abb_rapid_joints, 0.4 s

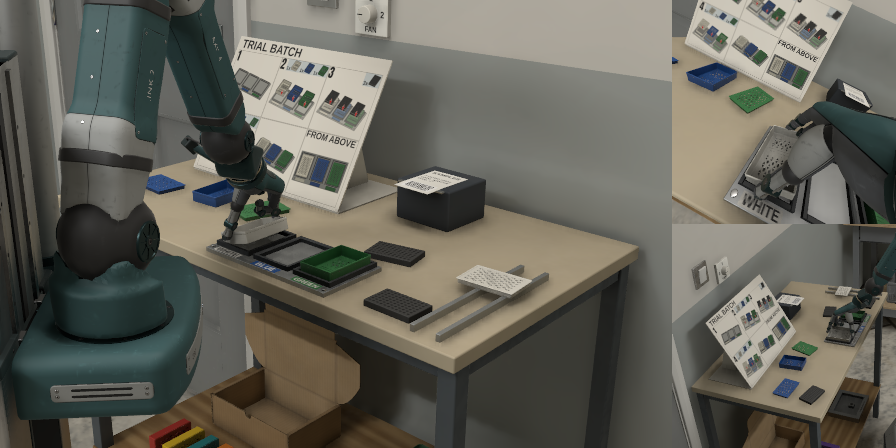R joints -66 13 137 -12 30, 220 434 38, -22 26 -94, 74 67 2, 64, tips 15 -7 124, 15 102 125, 6 43 69. Torso joints 529. Base. Camera 249 -1015 581, 7 93 -35, 100 -8 0
MoveAbsJ [-66.1,12.6,137.4,-12.3,30.5], vmax, fine, tool0;
g_MoveTo 64.4;
Set_thumb [14.9,-6.6,124.4];
Set_index [14.9,102.1,124.8];
Set_middle [6.3,43.5,68.6];
Set_torso [528.7];
Set_base [0.0,0.0,0.0];

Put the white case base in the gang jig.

MoveAbsJ [-65.0,13.9,137.2,-12.8,29.1], vmax, fine, tool0;
g_MoveTo 49.6;
Set_thumb [16.4,-2.3,125.3];
Set_index [15.2,95.3,126.6];
Set_middle [6.3,43.5,68.0];
Set_base [-0.3,0.0,0.0];
